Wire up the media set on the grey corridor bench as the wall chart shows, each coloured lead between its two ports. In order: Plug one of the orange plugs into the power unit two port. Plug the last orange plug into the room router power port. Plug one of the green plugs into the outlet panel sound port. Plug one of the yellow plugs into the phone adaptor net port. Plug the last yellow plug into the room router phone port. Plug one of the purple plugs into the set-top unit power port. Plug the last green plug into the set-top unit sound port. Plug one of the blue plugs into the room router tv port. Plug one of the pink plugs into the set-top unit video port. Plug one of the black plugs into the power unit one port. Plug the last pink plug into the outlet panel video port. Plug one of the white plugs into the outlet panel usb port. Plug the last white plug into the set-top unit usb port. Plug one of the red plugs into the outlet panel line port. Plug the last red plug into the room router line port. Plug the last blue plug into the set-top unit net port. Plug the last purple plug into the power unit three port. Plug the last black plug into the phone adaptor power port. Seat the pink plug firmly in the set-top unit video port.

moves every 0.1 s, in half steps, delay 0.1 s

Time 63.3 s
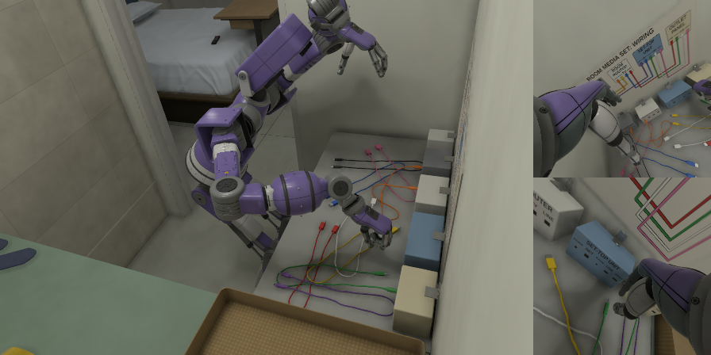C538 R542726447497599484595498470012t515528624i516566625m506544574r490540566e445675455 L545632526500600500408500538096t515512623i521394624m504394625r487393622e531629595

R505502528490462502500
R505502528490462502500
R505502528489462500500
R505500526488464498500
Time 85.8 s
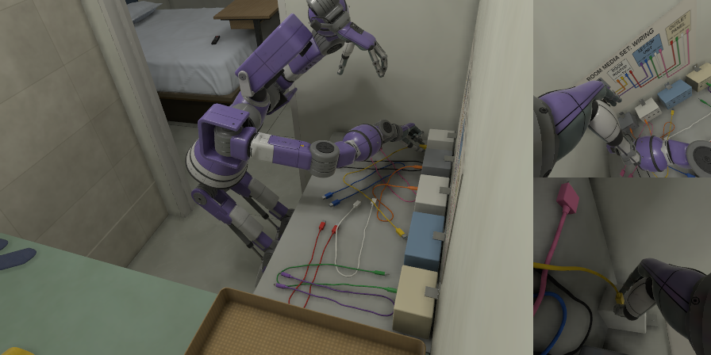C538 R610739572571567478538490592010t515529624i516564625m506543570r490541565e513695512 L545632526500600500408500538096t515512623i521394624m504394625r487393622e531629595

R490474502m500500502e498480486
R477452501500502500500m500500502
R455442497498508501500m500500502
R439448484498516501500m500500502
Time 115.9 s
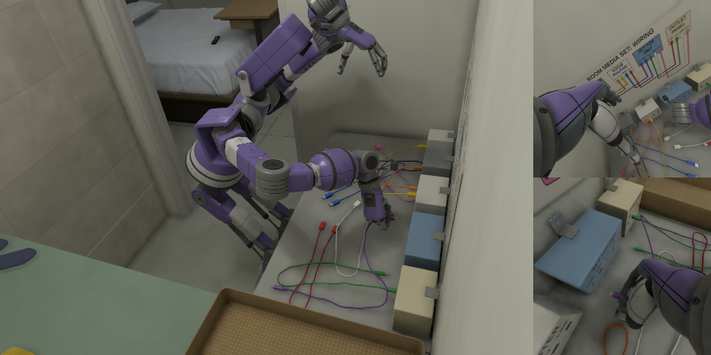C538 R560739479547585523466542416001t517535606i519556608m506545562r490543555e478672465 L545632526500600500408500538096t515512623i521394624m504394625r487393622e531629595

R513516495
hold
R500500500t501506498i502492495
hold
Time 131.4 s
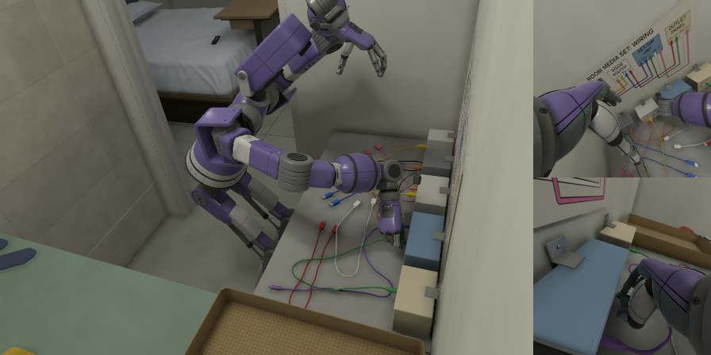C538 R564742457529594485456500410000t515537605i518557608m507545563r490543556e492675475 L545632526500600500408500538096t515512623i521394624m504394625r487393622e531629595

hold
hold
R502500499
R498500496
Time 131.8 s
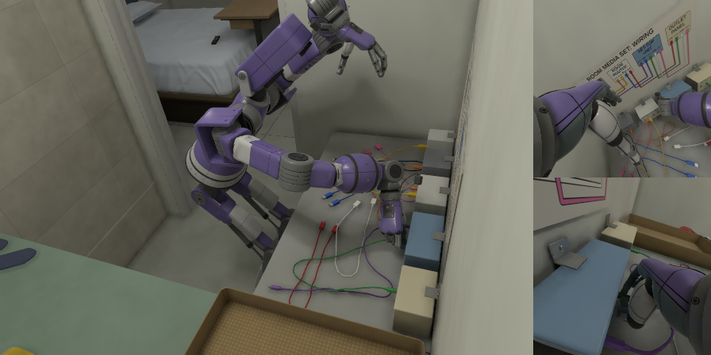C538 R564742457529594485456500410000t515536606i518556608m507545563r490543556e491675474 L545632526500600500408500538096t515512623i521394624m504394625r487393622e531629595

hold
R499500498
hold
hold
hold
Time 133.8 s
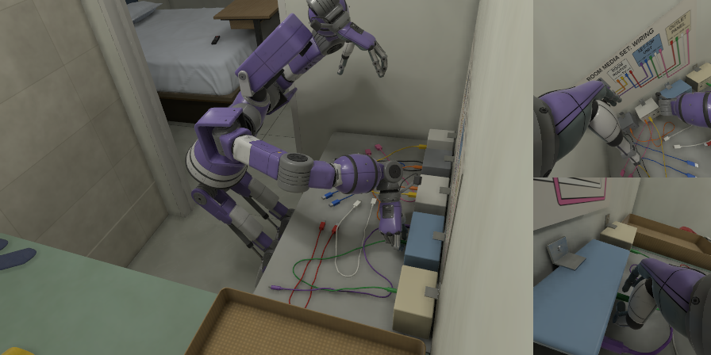C538 R564742457529594485456500410013t517527607i517566608m507544568r490542561e491675474 L545632526500600500408500538096t515512623i521394624m504394625r487393622e531629595

Ri500499500
Rm500499503r500499503
hold
Rr500500501
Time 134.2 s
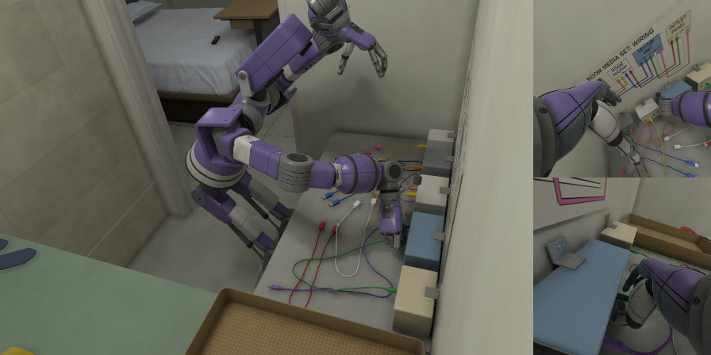C538 R564742457529595485456500410010t518529607i518565608m507543574r490541566e491675474 L545632526500600500408500538096t515512623i521394624m504394625r487393622e531629595

hold
Rm500500501 Li499500500m500507500r500502500
Li497500500m500533494r500520501
Li495500500m501556473r501552487
Li495500500m502552456r502563458
Lm502530460r502544447
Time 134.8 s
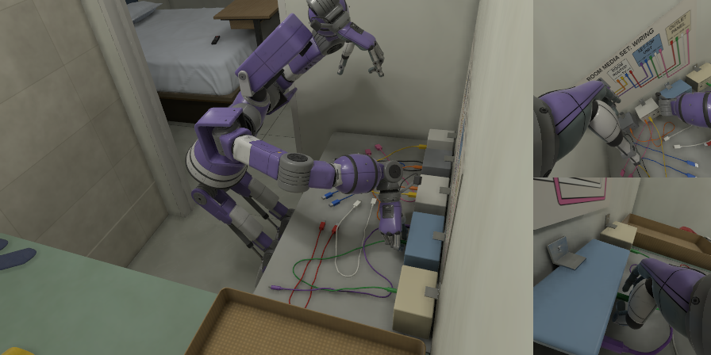C538 R564742457529595485456500410010t517529607i518565608m507543574r490541566e491675474 L545632526500600500408500538076t515512623i517395624m505447601r488444609e531629595

Lm501509477r502516459
Lm501503491r501502485
Lm500501494r500500494
Lm500500496r500500497
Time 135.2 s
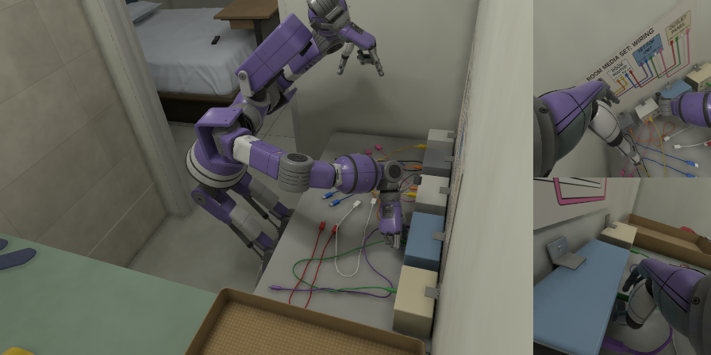C538 R564742457529595485456500410010t517529607i518565608m507543574r490541566e491675474 L545632526500600500408500538071t515512623i515395624m506457577r490460569e531629595

hold
hold
hold
R491474504e493480494 Lt500495502i500510502
R480448509498498501500e479460487 Lt500490502i500516502
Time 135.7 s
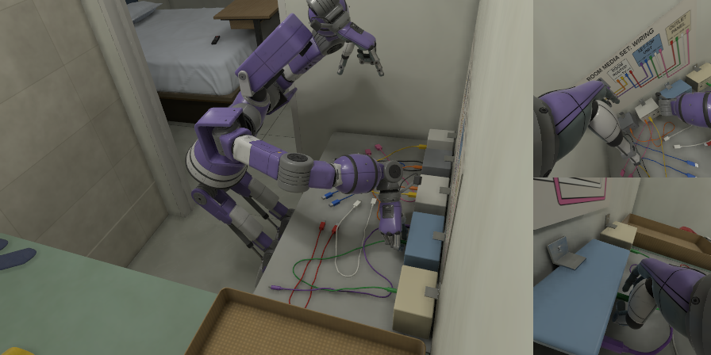C538 R564742457529595485456500410010t517529607i518565608m507543574r490541566e490674474 L545632526500600500408500538072t515512623i515395624m506457574r490460566e531630595

R466430512495488504500 Lt500489501i500516501
R457424516494478507500 Lt500488500i500512500
R459420506490470508500 Lt500490500i500511500
R469408493489466509500 Lt500489500i500512500
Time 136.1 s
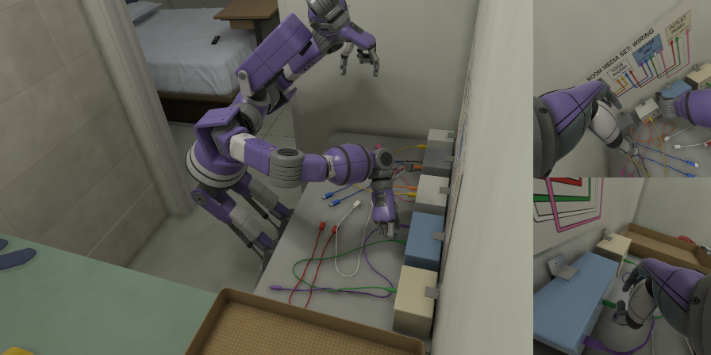C538 R556727459528595485466495406010t517529607i518565608m507543574r490541566e481664468 L545632526500600500408500538048t515499625i515414625m506457574r490460566e531629595

R477406486489464509500e445448482 Lt500488500i500512500
R481404482488464507500 Lt500490500i500506500
R484408478488466507500 Lt500490500i500505500
R485404476485466506500 Lt500491500i500503500
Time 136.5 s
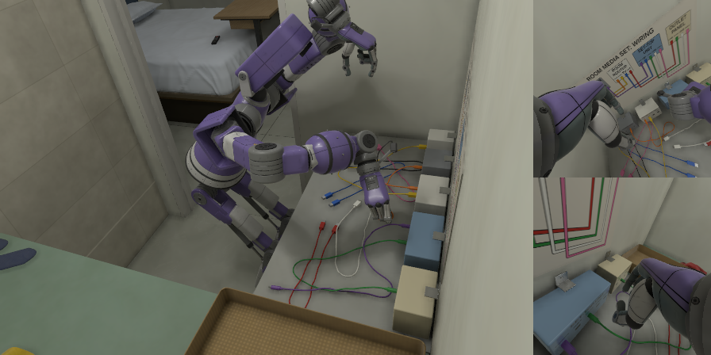C538 R552708456527595483491485401010t517529607i518565608m507543574r490541566e469655464 L545632526500600500408500538030t515486625i515425626m506457574r490460566e531629595

R486408478485466506500 Lt500493499i501511498m500500499r500500499
R486406478486466504500e446494484 Lt500500499i500502500m500499500
R488406477486464502500e449508482 Lt500499500i500501500m500499500
R487406475486464502500e455520482 Lt501486497i501511497m500500499r500500499
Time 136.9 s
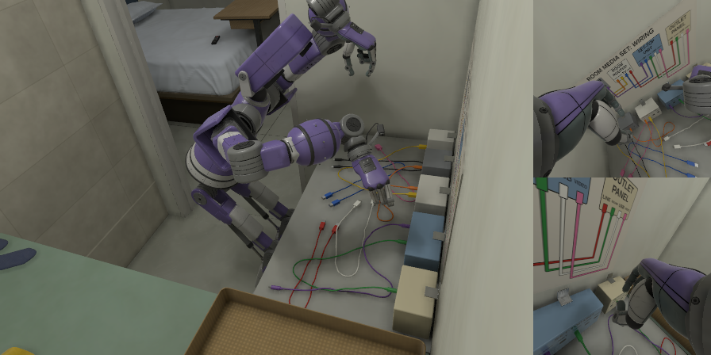C538 R549688452528594481516475404010t517529607i518565608m507543574r490541566e458653461 L545632526500600500408500538021t515479624i516432625m506456574r490460566e531629595

R487406475486466502500e459520485 Lt500499500i499498500m500501500r500500501
R487406475485466500500e465514489 Lt500501500r500500501
R487404475484466498500e468512492 Lm500500501
R485410476486466497500
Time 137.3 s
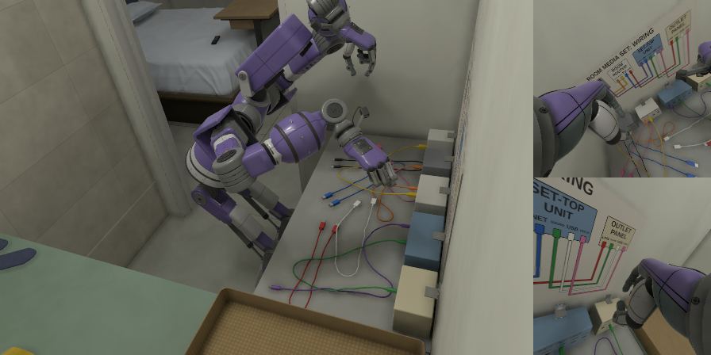C538 R547670447532592479537467413010t517529607i518565608m507543574r490541566e452656459 L545632526500600500408500538016t515475623i515432625m506457574r490460566e531629595

R487420479488470496500
R490432482488476496500e486504497
R495460489492486497500e497508497
R498488496
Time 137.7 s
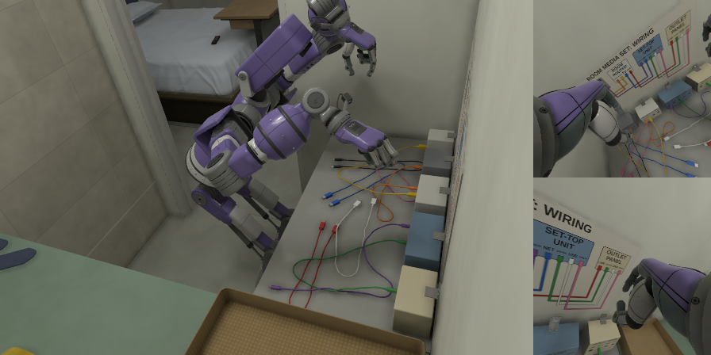C538 R544653442539589477553458426010t517529607i518565608m507543574r490541566e447657458 L545632526500600500408500538020t515478624i515429625m506457574r490460566e531629595

hold
hold
hold
B500498500
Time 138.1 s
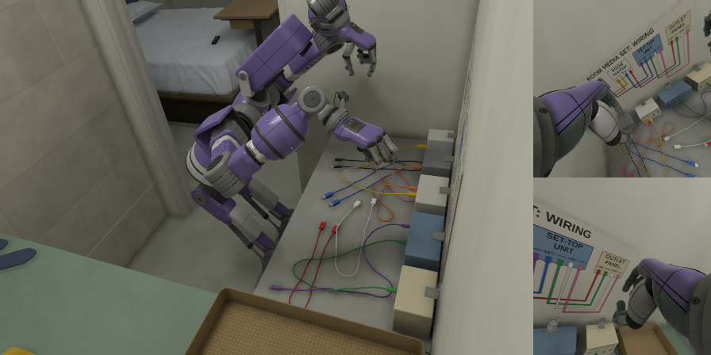C538 R544652442540589477555457428010t517529607i518565608m507543574r490541566e447658458 L545632526500600500408500538021t515478624i515429625m506457574r490460566e531629595

B500494500
B500489500
B500484500
B500480500
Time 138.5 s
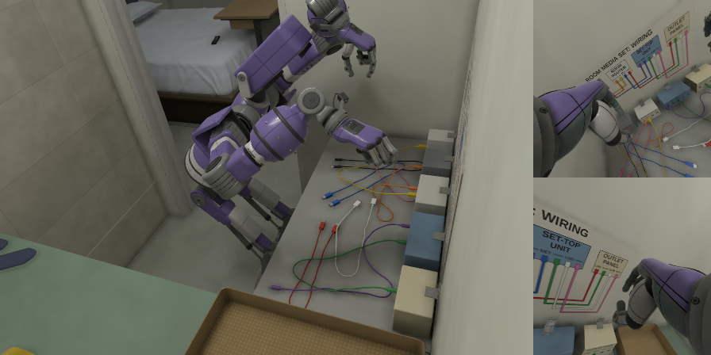C538 R543652439540589477555457428010t517529607i518565608m507543574r490541566e446658456 L544632524500600500408500538021t515478624i515429625m506457574r490460566e530629593

B501477500
B501474499
B501470499
B501466500
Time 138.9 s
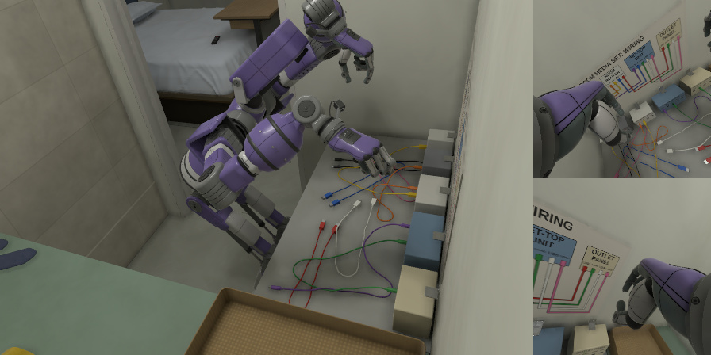C538 R539652429540589477555457428010t517529607i518565608m507543574r490541566e442658444 L540632513500600500408500538021t515478624i515429625m506457574r490460566e526629581

B501464500
B501462500
B501461499
B501460499
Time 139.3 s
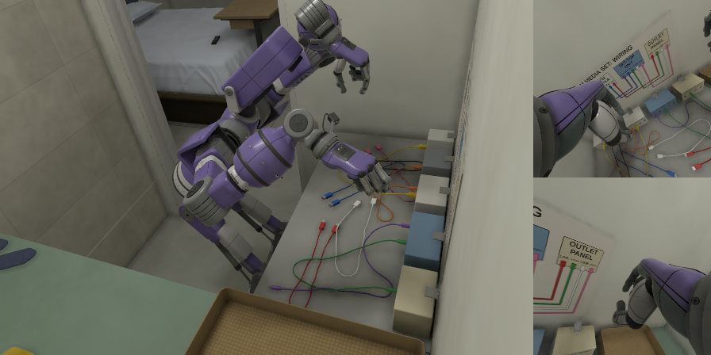C538 R533652414540589477555457428010t517529607i518565608m507543574r490541566e436658430 L535632498500600500408500538021t515478624i515429625m506457574r490460566e520629567

B501460499
B501460500
B500462500
B500463500
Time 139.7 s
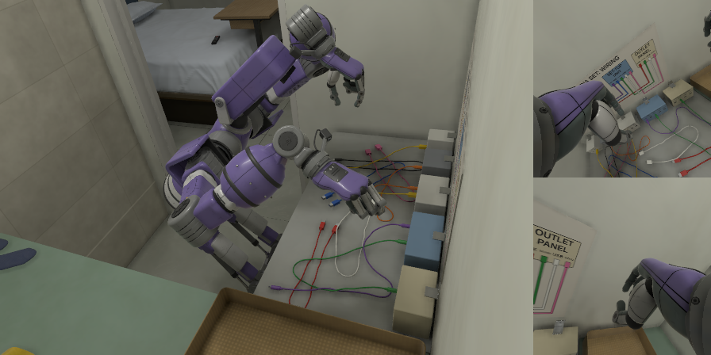C538 R527652398540589477554457428010t517529607i518565608m507543574r490541566e430658414 L528632482500600500408500539021t515478624i515429625m506457574r490460566e514629551

B501465499
B501467499
B501469500
B501473500
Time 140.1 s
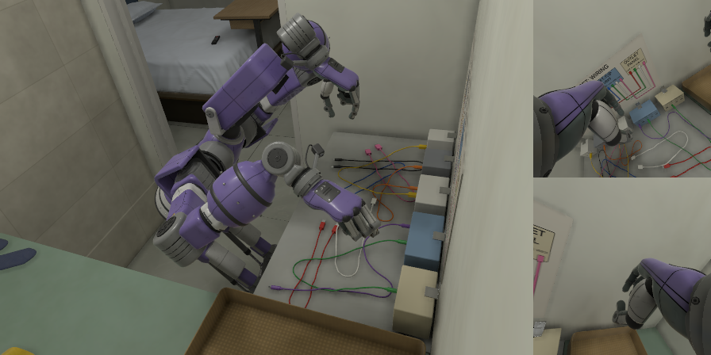C538 R522652385540589477554457428010t517529607i518565608m507543574r490541566e425658401 L523632469500600500408500539021t515478624i515429625m506457574r490460566e509629538

B501477500
B500480499
B500484500
B500489500
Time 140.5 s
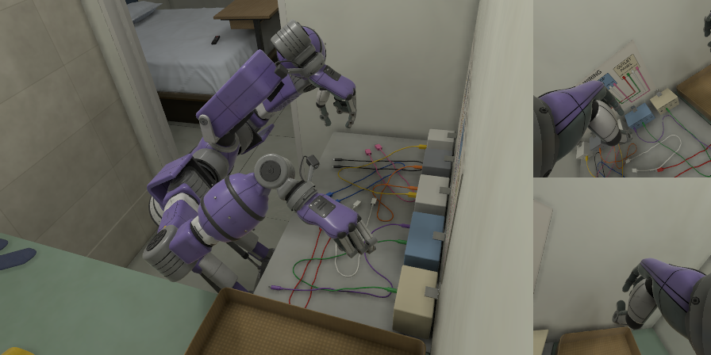C538 R519652378540589477554457428010t517529607i518565608m507543574r490541566e422658395 L520632462500600500408500539021t515478624i515429625m506457574r490460566e507629531

B500494500
hold
hold
hold
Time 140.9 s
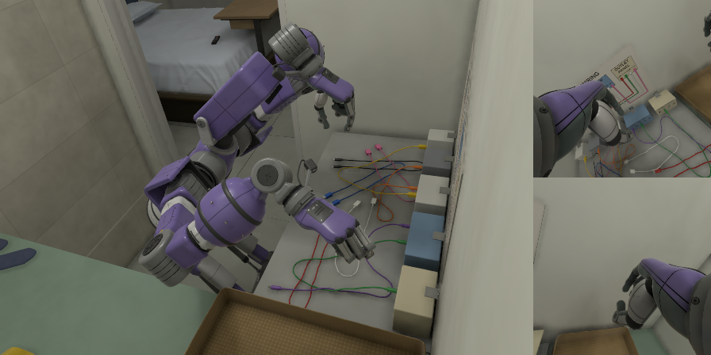C538 R518652376540589477554457428010t517529607i518565608m507543574r490541566e421658392 L520632460500600500408500539021t515478624i515429625m506457574r490460566e505629529

hold
hold
R500496500e508506499 L500496500
R499480503e524520496 L498482501e496484500
R499464503e540522496 L496464502499500498500e494468501
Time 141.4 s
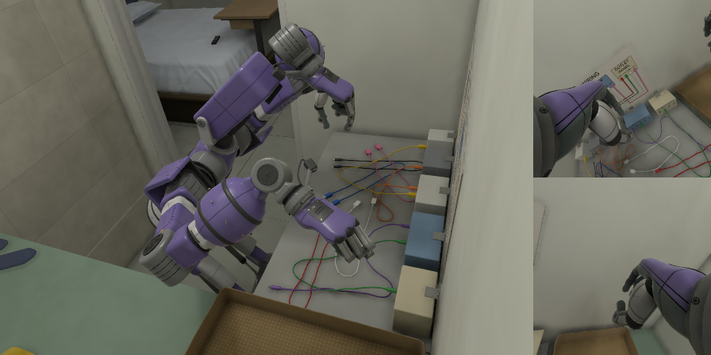C538 R518651376540589477554457428010t517529607i518565608m507543574r490541566e423659392 L519631460500600500408500539021t515478624i515429625m506457574r490460566e505628528

R498454501499500498500e548516499 L496452502e491458499
R499454498e548512506 L500454500e492458497
R501464497e548512510 L502466499e497464499
R504484498501500502500e549522512 L504482498501500502500e502480499
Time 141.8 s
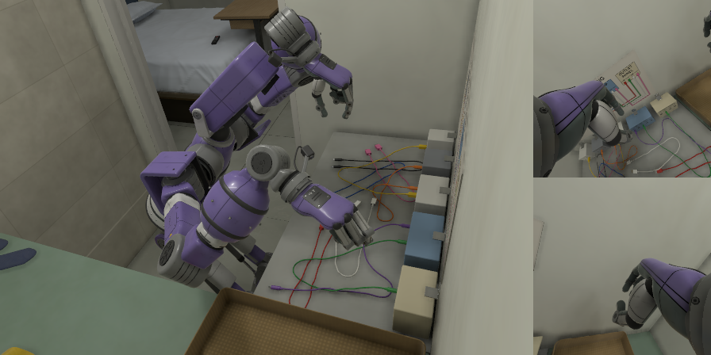C538 R517641376541588477554456428010t517529607i518565608m507543574r490541566e433662393 L519622460501600500408501539021t515478624i515429625m506457574r490460566e503620528

R504500498e540524511 L506498499
hold
hold
hold
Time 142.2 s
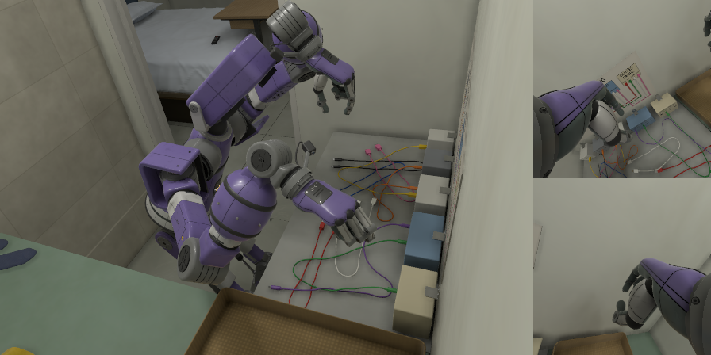C538 R518641376540589477554457428010t517529607i518565608m507543574r490541566e438666394 L520621460500600500408500539021t515478624i515429625m506457574r490460566e504619528

L498502501
R500500500 L500524511498504501500e521508528
L502548521496510502500e538516558
L505572533494514502500e547522584
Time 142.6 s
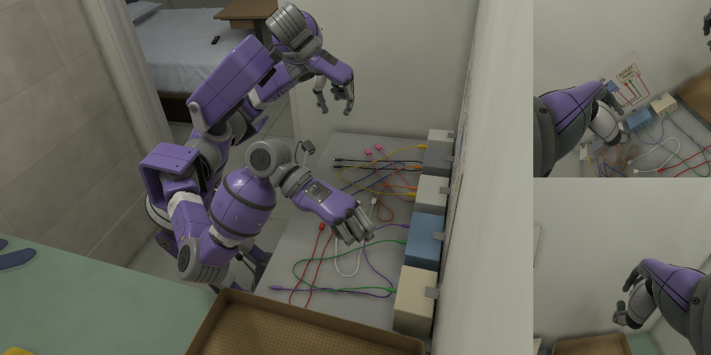C538 R518640375540589477554457428010t517529607i518565608m507543574r490541566e437666394 L519624461500600499409500540021t515478624i515429625m506457574r490460566e508621534

L506588539493518505500e551536594
L504598544492520506500e556556589
L504600544492520506500e552570580
L505602543492520508500
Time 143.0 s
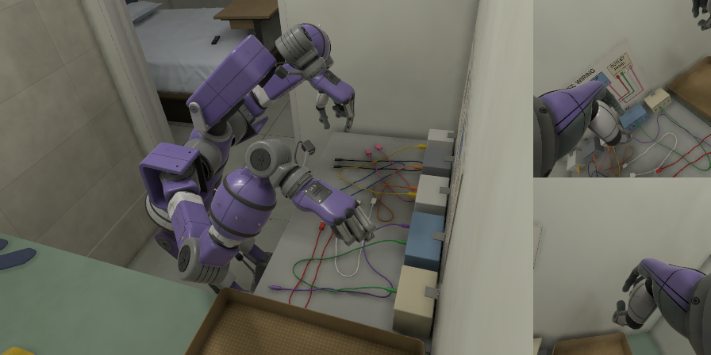C538 R518640376540589477554457428010t517529607i518565608m507543574r490541566e437665394 L520642469497600494414501552021t515478624i515429625m506457574r490460566e518631552

L505602543492520508500
L505602543492520508500
L505600543494520507500
L505600542494520507500
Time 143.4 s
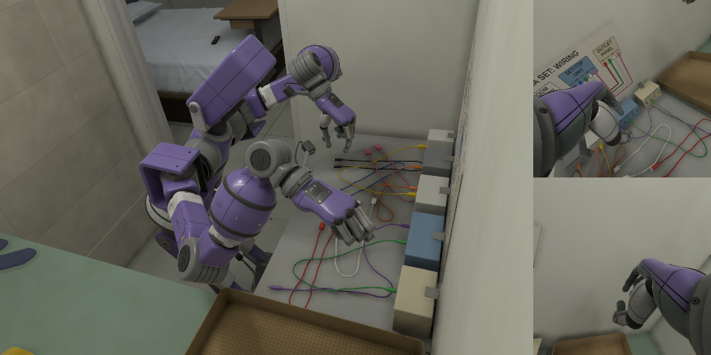C538 R518640376540589477554457428010t517529607i518565608m507543574r490541566e437666394 L521663478492599489423500563021t515478624i515429625m506457574r490460566e524649568

L505600542494520507500
L505602543494520507500
L506602545494520507500
L507600543494520507500
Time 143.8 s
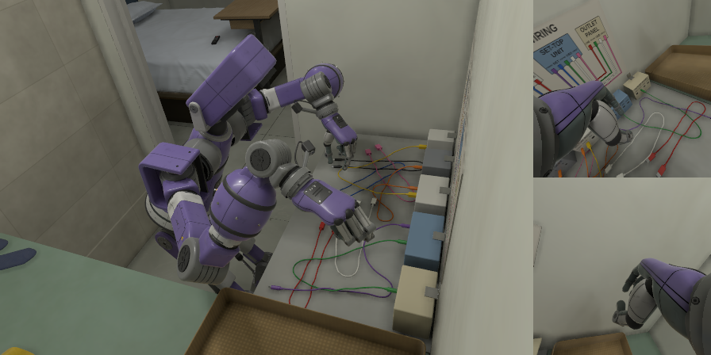C538 R518640376540589477554457428010t517529607i518565608m507543574r490541566e437666394 L522684487486598487433500574021t515478624i515429625m506457574r490460566e523665583

L505604543495520509500
L505600542495520509500
L506594539494518507500
L505582533496516506500
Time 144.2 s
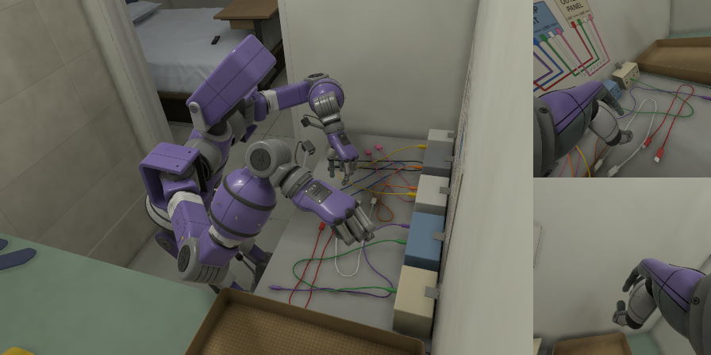C538 R518640376540589477554457428010t517529607i518565608m507543574r490541566e437666394 L522705495479597486444500583021t515478624i515429625m506456574r490460566e515677597

L503566527496512506500
L502536514497508503500
hold
L500500500
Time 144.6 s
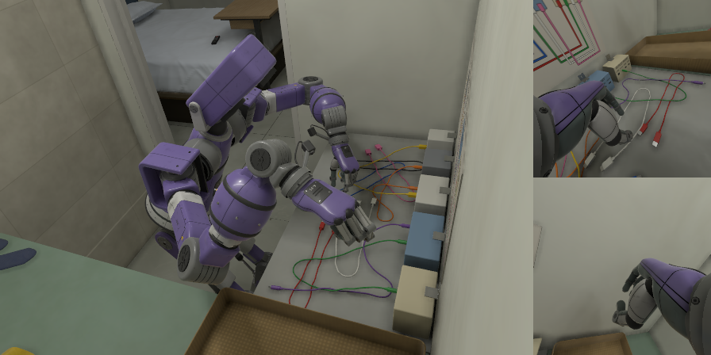C538 R518640376540589477554457428010t517529607i518565608m507543574r490541566e437666394 L523716500474596485451501587021t515478624i515429625m506456574r490460566e512681602

hold
hold
Le500512496
Le497534493
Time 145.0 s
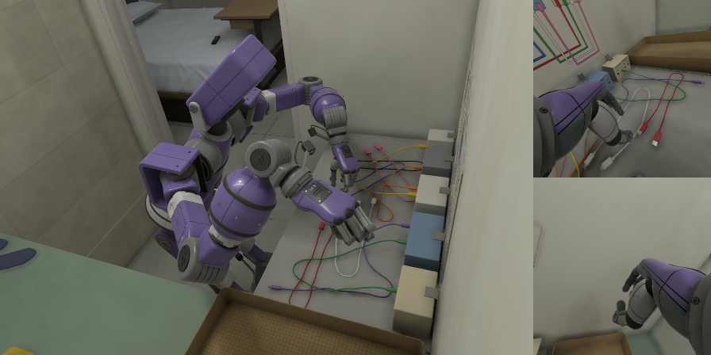C538 R518640376540589477554457428010t517529607i518565608m507543574r490541566e437666394 L523716500475596485451500587021t515478624i515429625m506456574r490460566e512680602

Le495550487
Le493556483
Le492556482
Le490558476
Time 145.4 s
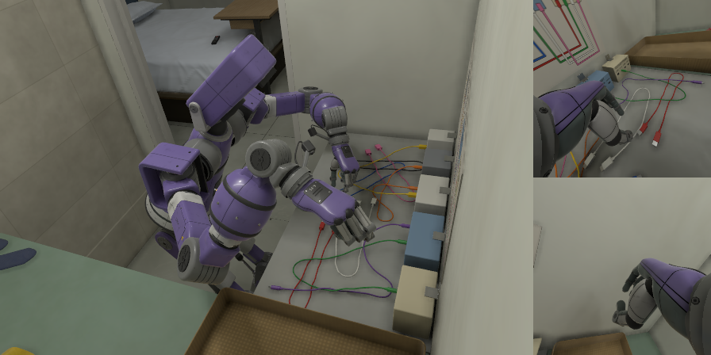C538 R518640376540589477554457428010t517529607i518565608m507543574r490541566e437666394 L523716500474595485451500587021t515478624i515429625m506457574r490460566e510692599

Le489562470
Le488564466
L500502500502500499500e485566461
Le483564455
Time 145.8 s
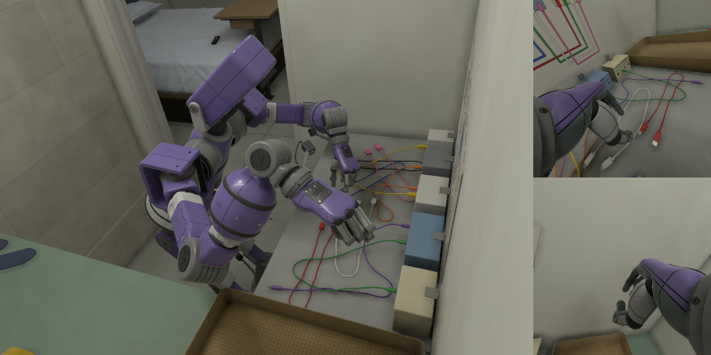C538 R518640376540589477554457428010t517529607i518565608m507543574r490541566e437666394 L523716500474596485451500587021t515478624i515429625m506456574r490460566e507705592

Le489542468
hold
hold
L500502504499500503500
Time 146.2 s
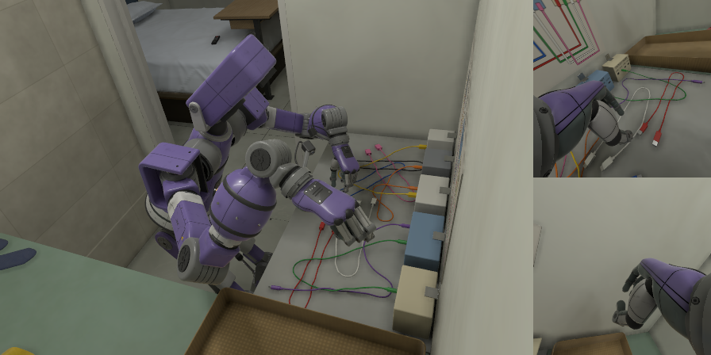C538 R518640376540589477554457428010t517529607i518565608m507543574r490541566e437666394 L523716500475596485451500587021t515478624i515429625m506456574r490460566e506711588

L503518523495500509500
L507536547489500515500
L509552568482502523500
L510564580479502528500
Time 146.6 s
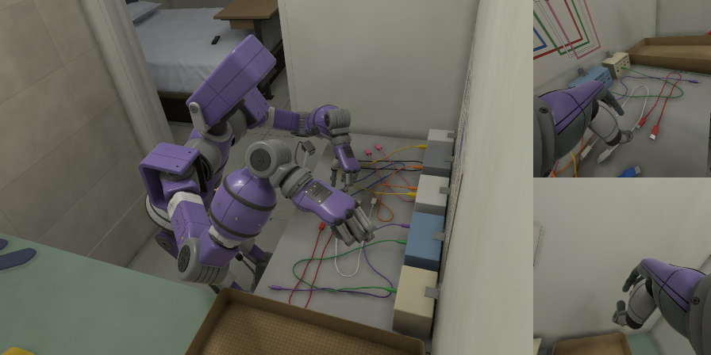C538 R518640376540589477554457428010t517529607i518565608m507543574r490541566e437666394 L524723508465591479451502587021t515478624i515429625m506456574r490460566e498712598

L511568582478502531500e428514557
L511570578478502531500t500498500i500502500
L509568561481502528500t500496500i501504500
L506562545485504522500t501483497i502517496m500500498r500500498
